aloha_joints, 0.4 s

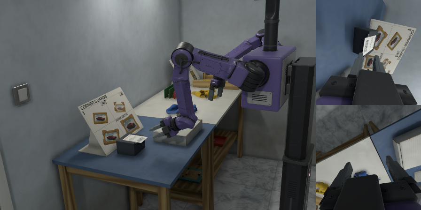R joints 130 62 36 128 63 72 51, 429 -258 178, 17 -2 -98, 16 99 0, 94. L joints 118 21 5 121 -24 79 52, 536 291 125, 89 11 -44, 44 5 90, 30. Torso joints 826. Base. Camera -304 1522 757, 52 -80 -31, -84 -53 -5
[2.057, 0.362, 0.090, 2.115, -0.427, 1.381, 0.901, 0.32, 2.269, 1.073, 0.623, 2.240, 1.104, 1.261, 0.890, 1.00, 0.826, 0.000, 0.000, 0.000]

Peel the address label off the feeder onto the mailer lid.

[1.916, 0.323, 0.104, 1.983, -0.516, 1.521, 0.902, 0.29, 2.266, 1.071, 0.625, 2.236, 1.106, 1.259, 0.889, 1.00, 0.826, 0.000, 0.000, 0.000]
